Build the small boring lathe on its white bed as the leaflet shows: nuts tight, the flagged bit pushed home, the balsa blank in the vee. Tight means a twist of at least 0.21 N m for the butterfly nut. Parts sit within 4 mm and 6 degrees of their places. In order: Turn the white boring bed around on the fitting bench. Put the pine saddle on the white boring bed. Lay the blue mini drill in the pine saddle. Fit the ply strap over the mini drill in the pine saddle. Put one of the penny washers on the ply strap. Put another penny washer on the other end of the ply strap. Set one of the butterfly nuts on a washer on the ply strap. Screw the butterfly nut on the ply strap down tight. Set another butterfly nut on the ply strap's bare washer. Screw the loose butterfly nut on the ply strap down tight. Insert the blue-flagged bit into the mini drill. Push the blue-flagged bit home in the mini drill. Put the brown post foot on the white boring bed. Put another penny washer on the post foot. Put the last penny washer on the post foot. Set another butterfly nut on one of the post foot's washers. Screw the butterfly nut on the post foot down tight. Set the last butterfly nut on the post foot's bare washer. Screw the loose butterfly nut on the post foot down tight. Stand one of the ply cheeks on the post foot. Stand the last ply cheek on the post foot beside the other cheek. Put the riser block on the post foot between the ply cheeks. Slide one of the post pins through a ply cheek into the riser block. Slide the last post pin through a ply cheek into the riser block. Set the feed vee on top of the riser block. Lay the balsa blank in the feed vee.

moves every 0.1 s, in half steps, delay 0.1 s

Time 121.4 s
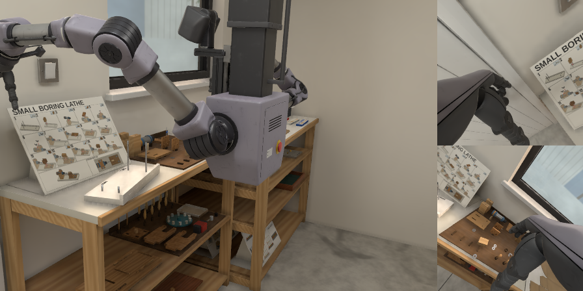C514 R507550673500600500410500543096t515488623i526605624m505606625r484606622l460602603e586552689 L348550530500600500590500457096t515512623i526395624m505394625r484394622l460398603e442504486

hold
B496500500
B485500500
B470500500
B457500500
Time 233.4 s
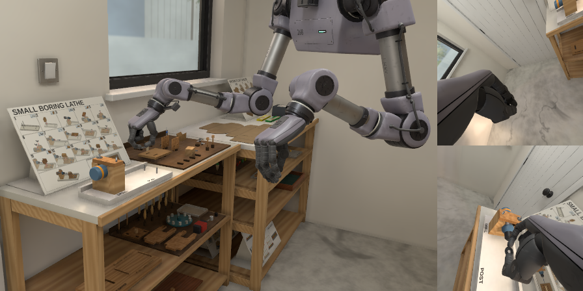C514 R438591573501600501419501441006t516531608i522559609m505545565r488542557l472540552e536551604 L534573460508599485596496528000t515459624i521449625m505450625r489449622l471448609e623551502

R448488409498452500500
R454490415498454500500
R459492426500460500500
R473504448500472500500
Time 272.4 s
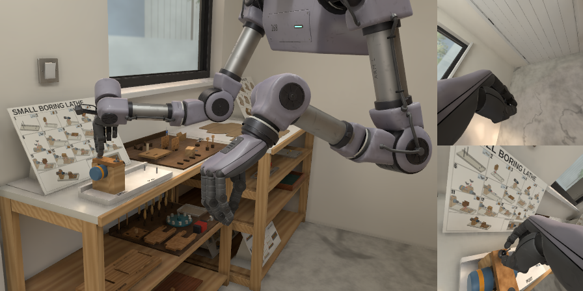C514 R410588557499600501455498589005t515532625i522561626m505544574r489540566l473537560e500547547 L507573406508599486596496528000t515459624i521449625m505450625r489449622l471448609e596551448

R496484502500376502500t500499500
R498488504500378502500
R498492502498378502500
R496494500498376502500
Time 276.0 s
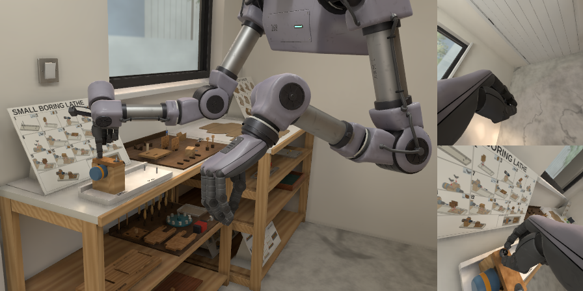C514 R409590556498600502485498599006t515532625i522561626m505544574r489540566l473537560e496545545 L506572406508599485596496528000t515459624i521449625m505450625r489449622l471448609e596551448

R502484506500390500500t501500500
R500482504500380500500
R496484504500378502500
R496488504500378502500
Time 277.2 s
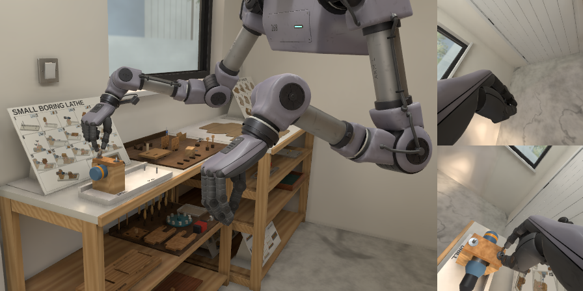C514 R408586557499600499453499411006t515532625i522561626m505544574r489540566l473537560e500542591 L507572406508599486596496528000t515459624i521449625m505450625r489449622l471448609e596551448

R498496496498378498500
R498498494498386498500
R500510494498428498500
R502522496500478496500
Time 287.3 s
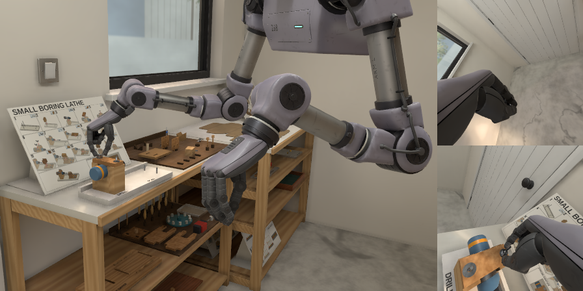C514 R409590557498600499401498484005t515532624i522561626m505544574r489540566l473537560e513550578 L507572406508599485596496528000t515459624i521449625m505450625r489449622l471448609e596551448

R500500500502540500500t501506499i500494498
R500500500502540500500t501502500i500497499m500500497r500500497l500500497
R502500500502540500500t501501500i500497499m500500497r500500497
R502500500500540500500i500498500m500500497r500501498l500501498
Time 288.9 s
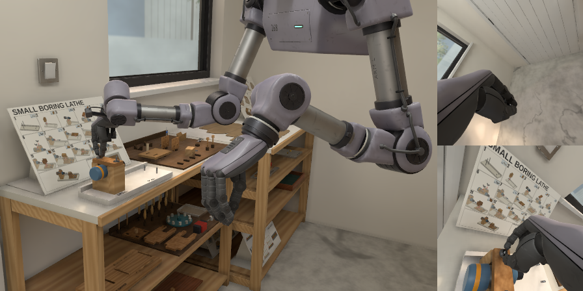C514 R409590557498600501446498584002t514535624i522559626m505544572r489540564l473538558e505550551 L506572406508599485596496528000t515459624i521449625m505450625r489449622l471448609e596551448

R502500498502538500500t502501500i500498499
R502500498500540500500
R502500500500540500500t502500500i500499500l500500501
R502500500500540498500m500500501r500499501
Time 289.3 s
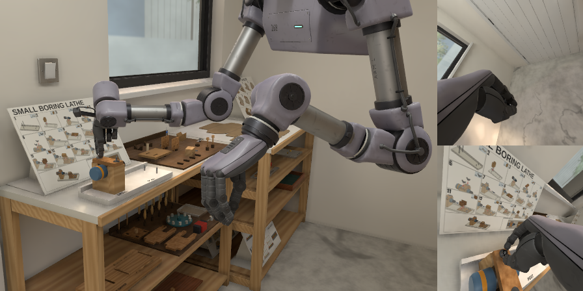C514 R409590557498600502472497596002t513535624i522559625m505544570r489541562l473538556e499547547 L506572406508599485596496528000t515459624i521449625m505450625r489449622l471448609e596551448

R502500500500540498500
R502500500500532500500t502500500m500500502l500500501
Rr500500501
Ri500499499
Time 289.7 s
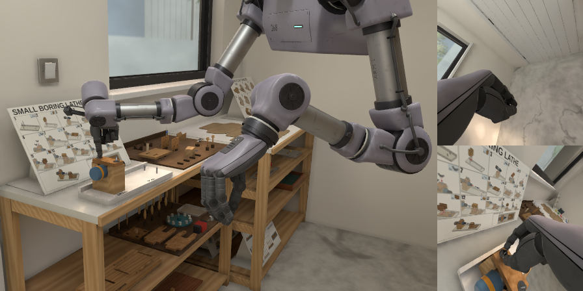C514 R409590556499600502496497600003t513534624i522559626m505544572r489540563l473538557e492543544 L506572406508599485596496528000t515459624i521449625m505450625r489449622l471448609e596551448

Rr500500501
Rl500499501
R502500500500508498500i500499500r500500501
R500500500500524498500t503502500i500497500
R498500500500534500500t503503499i500496499m500500498r500500498l500501498
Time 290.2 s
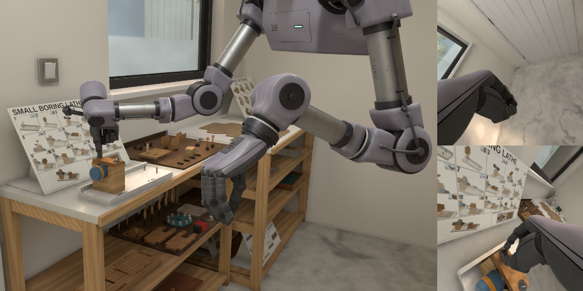C514 R409590556499600502500498600003t512534624i522560625m505544572r489540564l473537558e491542544 L506572406508599485596496528000t515459624i521449625m505450625r489449622l471448609e596551448

R498500500500538500500i500497499
R500500500500530500500t504502500i500498499
R500498500500516500500t504501500
Ri500499500
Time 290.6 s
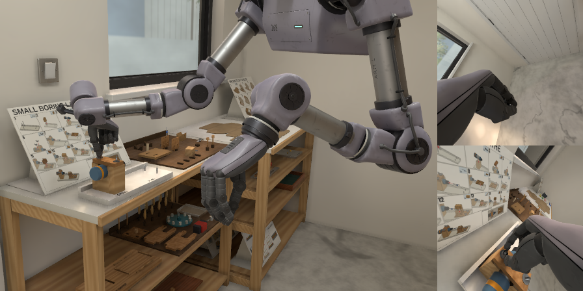C514 R409590556499600503523497597002t511534624i521559625m505544570r489540562l473538556e484537542 L506572406508599485596496528000t515459624i521449625m505450625r489449622l471448609e596551448

Rm500500501r500500501l500500501
Rt504501500
Ri500499500l500499501
Rm500500501r500500501
R500500498500506500500i500500499
R500500498500514500500t504500501m500500501r500500501l500500501
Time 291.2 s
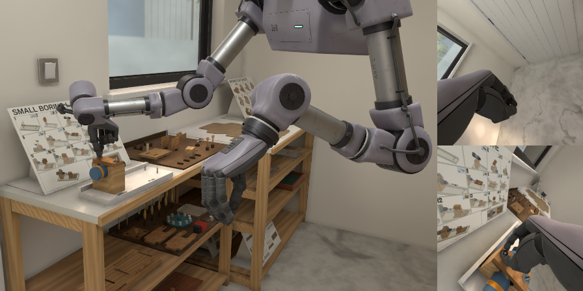C514 R409590556500600503524498597003t511534624i521559626m505544571r489540564l473538558e484537542 L507572406508599486596496528000t515459624i521449625m505450625r489449622l471448609e596551448

R500500498500520498500m500500501
R500500500500522498500t505501500i500498500
R500498500500518500500t505503499i500496499m500500499r500500499l500500499
R500498500500510500500t505502500i500497500m500500498l500500498
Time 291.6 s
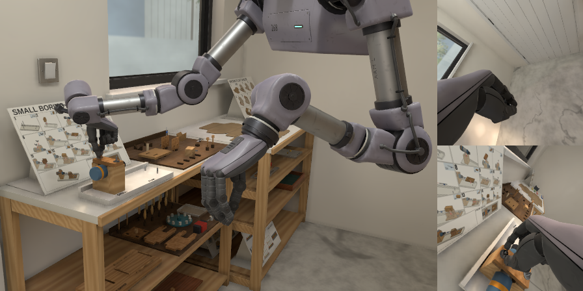C514 R409590556501600503536497593002t510534624i522559625m505544572r489540564l473538558e480534542 L506572406508599485596496528000t515459624i521449625m505450625r489449622l471448609e596551448

Rt505501500r500500498
Ri500499500
R500500500r500501500
Rt505500500m500500501r500500501l500500501
hold
R500500500500476500500r500500501
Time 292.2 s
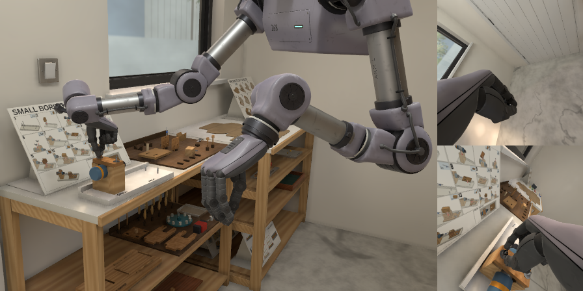C514 R409590556501600503538497592002t510534624i522559626m505544571r489541563l473538556e479533542 L507572406508599486596496528000t515459624i521449625m505450625r489449622l471448609e596551448

R500500500498432500500t505499501i500501500m500500502r500500501l500500501
R500498502498400500500t504498501i500502500m500500502r500500502l500500502
R500492504500386502500i500502500m500500502r500500502
R500486504500384502500t501498500
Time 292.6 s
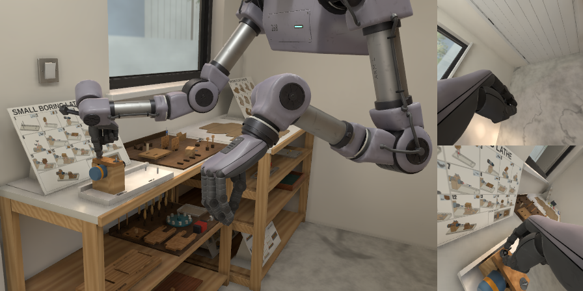C514 R409590556500600502497498600004t514533624i522560625m505544573r489540564l473538558e491542544 L507572406508599486596496528000t515459624i521449625m505450625r489449622l471448609e596551448

R500482504500384502500m500500501r500500501
R498482504500382502500
R498486504500382502500
R498492502498382502500
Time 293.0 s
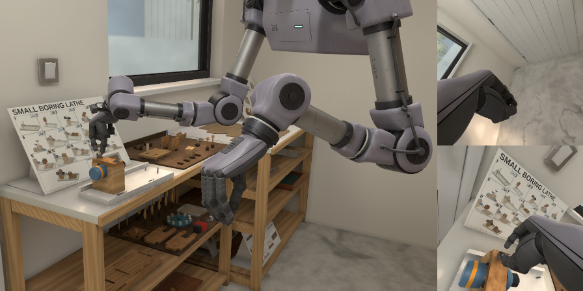C514 R409587557498600501423498563006t515531624i522561626m505544574r489540566l473538559e509551555 L507572406508599486596496528000t515459624i521449625m505450625r489449622l471448609e596551448

R496496502498382500500
R496498502498382500500
R496500500496380500500
R496500498496380498500
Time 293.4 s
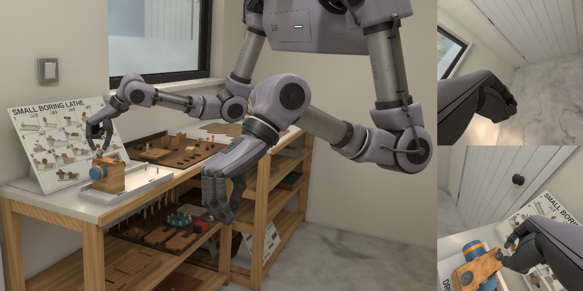C514 R408586557498600501401498484006t515531624i522561626m505544574r489540566l473538559e512550577 L507572406508599486596496528000t515459624i521449625m505450625r489449622l471448609e596551448

R496498498496382498500
R496496498496380498500
R498498500496382498500
R496496498496382498500
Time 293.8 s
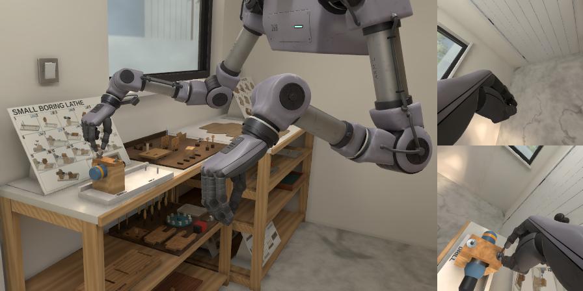C514 R408586557499600499448499415006t515531624i522561626m505544574r489540566l473538559e498541591 L507573406508599486596496528000t515459624i521449625m505450625r489449622l471448609e596551448

R498496496498380498500
R500502494498408498500
R502518496498452496500
R502526500500506496500
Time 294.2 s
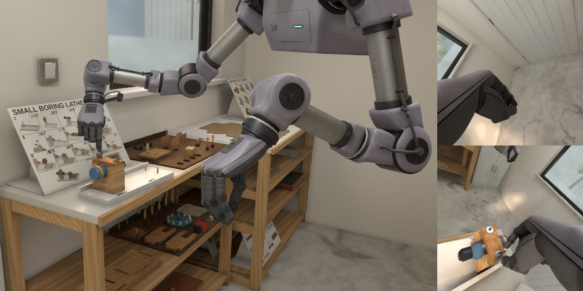C514 R407586556500600498523498403006t515531624i522561626m505544574r489540566l473538559e478532580 L506572406508599485596496528000t515459624i521449625m505450625r489449622l471448609e596551448

R500520502502556498500
R502512504500566500500
R504504500498538500500
hold
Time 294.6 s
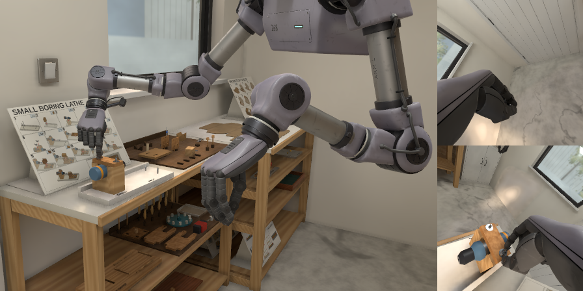C514 R408590557501600498501498400007t515531624i522561626m505544574r489540566l473538559e483535583 L507573406508599486596496528000t515459624i521449625m505450625r489449622l471448609e596551448

R498500500500502500500
hold
R500500500
R500498500500510500500t500502500i500498500
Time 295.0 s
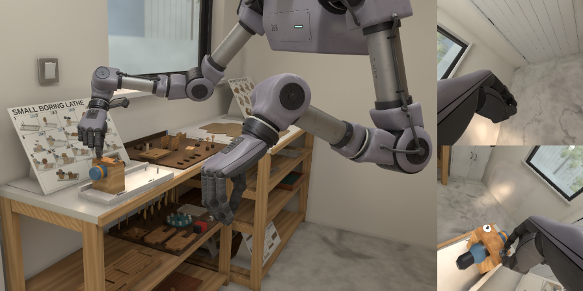C514 R408590557500600498495498400007t515531624i522562626m505544574r489540566l473538559e485536584 L507572406508599486596496528000t515459624i521449625m505450625r489449622l471448609e596551448

R500498500500524500500t501507498i500493498m500500499r500500499l500500499
R500498502500536500500t501512497i499488496m500500497r500500497l500500497
R500500502500540500500t500501500i500499500m500500501r500499500l500500501
R498498502500540500500t501499501m500500501r500500501l500500501
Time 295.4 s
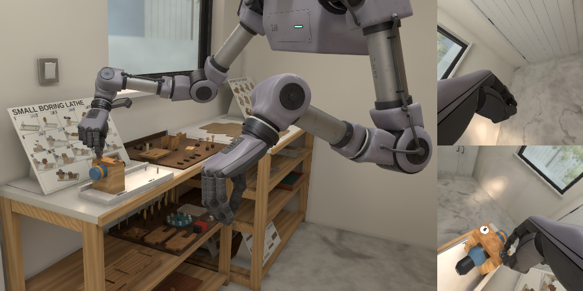C514 R408590557500600498481498402003t514534624i522560625m505544573r489540565l473538558e489538587 L507572406508599486596496528000t515459624i521449625m505450625r489449622l471448609e596551448

R498498502500540502500t503503499i500495498m500500501r500500501l500500501
R498500502500540502500t504507498i500491497m500500497r500500497l500500497
R498500502500542502500t504506499i500494498r500500497
R498498502500534500500t504504500m500500497r500500497
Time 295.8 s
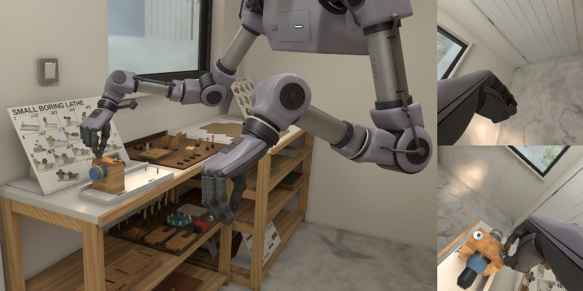C514 R408590557500600498453498412002t511534624i522560625m505544573r489540565l473538558e497541590 L507572406508599486596496528000t515459624i521449625m505450625r489449622l471448609e596551448

R498498502500524500500m500500497r500500497l500501498
R498500502500518500500i500496499m500500497r500501498
R498500502500516502500t506503499i500497499
R498500502500514502500t505502500
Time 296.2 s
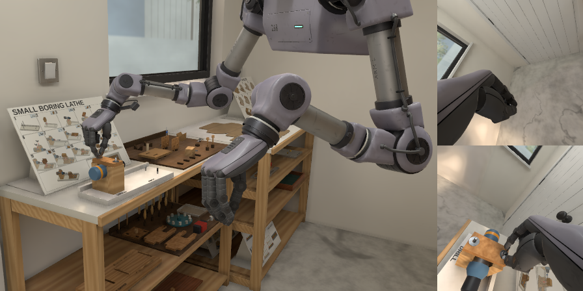C514 R408590557499600497437498422002t510534624i522560625m505544569r489540561l473538555e501543590 L507572406508599485596496528000t515459624i521449625m505450625r489449622l471448609e596551448

R500500500500498500500t506501500i500498500m500500501r500500501l500500501
Rm500500502r500500502
Rl500499502
R500500500500502500500t505502500
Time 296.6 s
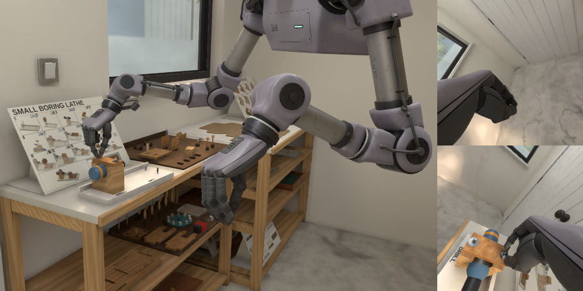C514 R408590557499600497437497423003t510534624i522560626m505544569r489541562l473539556e502543590 L506572406508599486596496528000t515459624i521449625m505450625r489449622l471448609e596551448

hold
Rt505501500m500500501
R500500502500514500500r500500501
R500500502500530500500i500499499m500500501
R500500500500538500500m500500501l500500501
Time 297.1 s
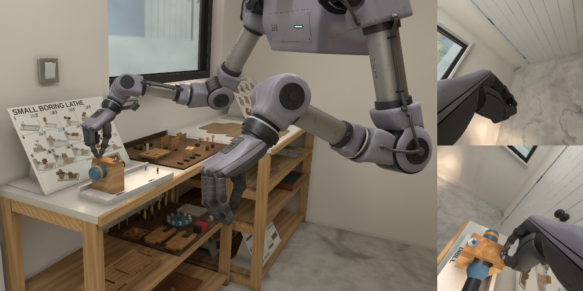C514 R408590557499600497434497425003t510533624i522560626m505544571r489541563l473538557e502543590 L507572406508599486596496528000t515459624i521449625m505450625r489449622l471448609e596551448

R500500500500538500500m500500501r500499501
R500500502500528500500m500500501
R500498502i500498500
Rt507502500i500497499
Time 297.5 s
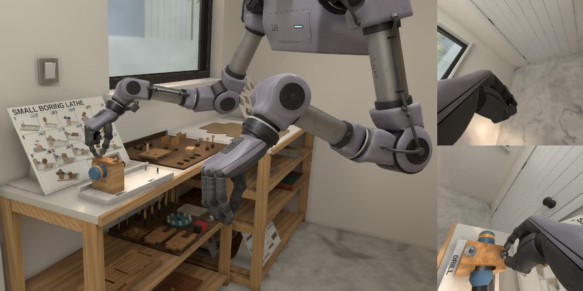C514 R408590557499600497418497443003t509533624i522560625m505544572r489540564l473538558e507546587 L507572406508599485596496528000t515459624i521449625m505450625r489449622l471448609e596551448

Rm500500499r500500499
Ri500498499l500500499
Rt506502500
Rt507502500i500497499
R498500500500486500500i500498499
R498498500500466500500t506500500i500499500m500500502r500500502l500500502
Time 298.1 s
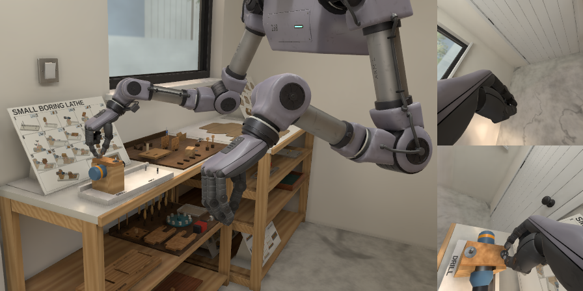C514 R408590557499600497418498443004t509533624i522560625m505544571r489540563l473538557e507546587 L507572406508599485596496528000t515459624i521449625m505450625r489449622l471448609e596551448

R498492500500448500500t506498500i500502500m500500503r500500503
R498482498500438500500l500500502
R498466498500450500500t504498501i500502500
R500456498500472500500t503499501
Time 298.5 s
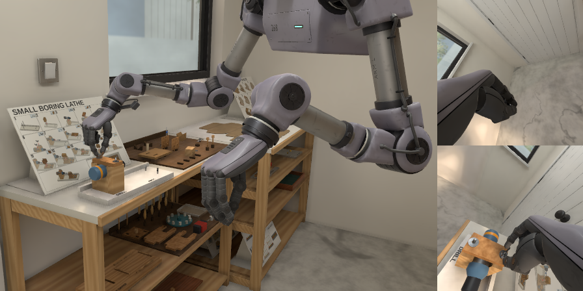C514 R408589557499600498442498419006t513531624i522561625m505543574r489540566l473538559e500542590 L507573406508599486596496528000t515459624i521449625m505450625r489449622l471448609e596551448

R502468502500488500500t501500500
hold
Rt499500500
Rt499500500
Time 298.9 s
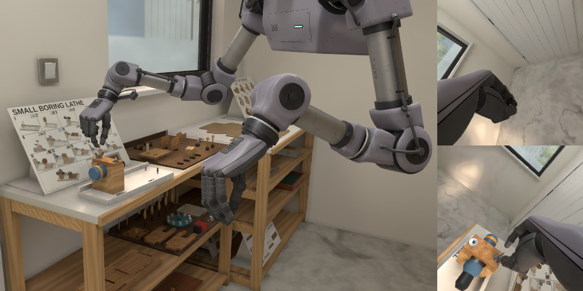C514 R408582557499600498453498412007t516531624i522563625m505544574r489540566l473538559e497540593 L507572406508599486596496528000t515459624i521449625m505450625r489449622l471448609e596551448

R502500500
R512498507t500503499i500498499
R525498520500498498500t500501500i500500501
R542504535t500502500i500499500
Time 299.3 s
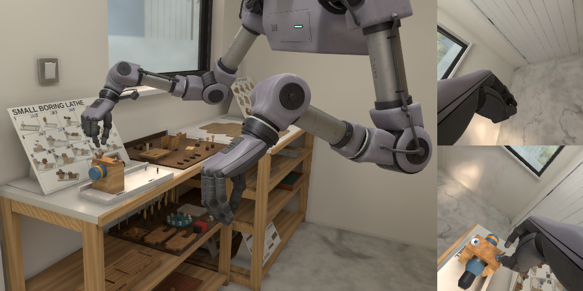C514 R410582558500600498453498412006t515532624i522562625m505544574r489540566l473538559e498539594 L506572406508599486596496528000t515459624i521449625m505450625r489449622l471448609e596551448

R555512545500496498500t500506499i499494499m500500498r500500498l500500499
R565526550t500499500i500499500m500500501r500501500l500500501
R561536550500496498500m500500501r500500501
R557544546500496498500m500500501r500500501l500500501
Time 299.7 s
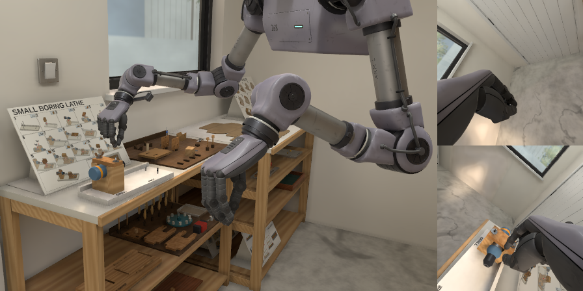C514 R419585566500600498455498411001t515535624i521558625m505544573r489540565l473538559e507536607 L507572406508599486596496528000t515459624i521449625m505450625r489449622l471448609e596551448

R549546539500496498500
R538544530i500501500
R529538522500498498500
R517522513
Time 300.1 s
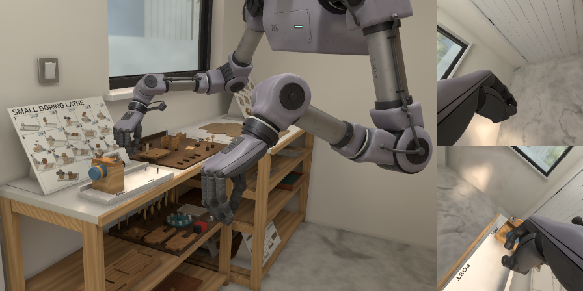C514 R431595575502600498457499410006t515531624i522561626m505544574r489540566l473538560e515531616 L507572406508599486596496528000t515459624i521449625m505450625r489449622l471448609e596551448

hold
R500500502
hold
hold
B500496498
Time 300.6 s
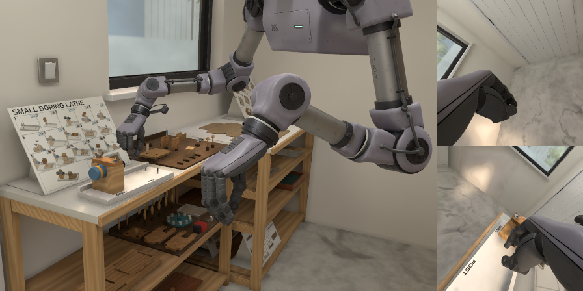C514 R432597576502600498458499409006t515531624i522562626m505544574r489540566l473538560e516531617 L507572406508599486596496528000t515459624i521449625m505450625r489449622l471448609e596551448

B501486493
B501474487
B501462481
B501452477
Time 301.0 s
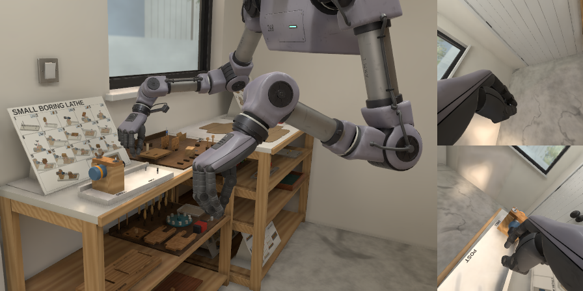C514 R431597586502600498455499411006t515531624i522562626m505544574r489540566l473538560e516531623 L501572414508599485597496526000t515459624i521449625m505450625r489449622l471448609e593551452

R500500502 B501444473
B501438470
B501433467
B501431466
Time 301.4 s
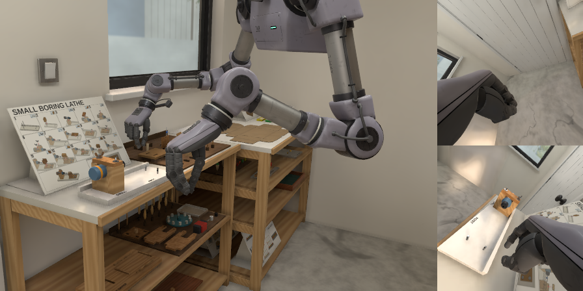C514 R430597619502600498448499415006t515531624i522562626m505544574r489540566l473538560e517531647 L486572442507599485598496518000t515459624i521449625m505450625r489449622l471448609e581551471

B501432466
B501435468
B501441471
B501447474
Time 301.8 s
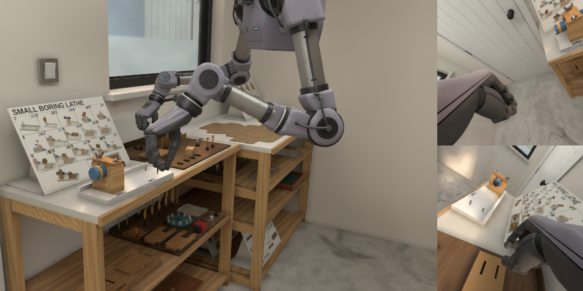C514 R432597658502600498440499420006t515531624i522562626m505544574r489540566l473538560e521531678 L470573477505599484600496508000t515459624i521449625m505450625r489449622l471448609e567551496

B501455477
B501465482
B501477488
B501488494
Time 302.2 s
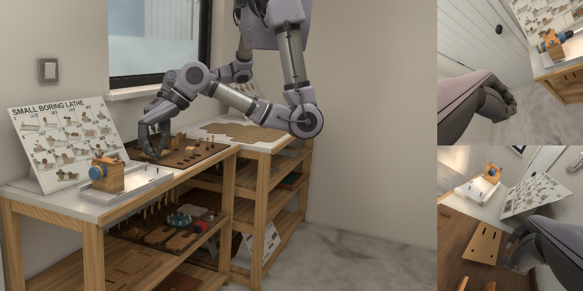C514 R435597682502600497435499424006t515531624i522562626m505544574r489540566l473538560e526531698 L462573499504599484600496502000t515459624i521449625m505450625r489449622l471448609e560551514

hold
hold
hold
hold
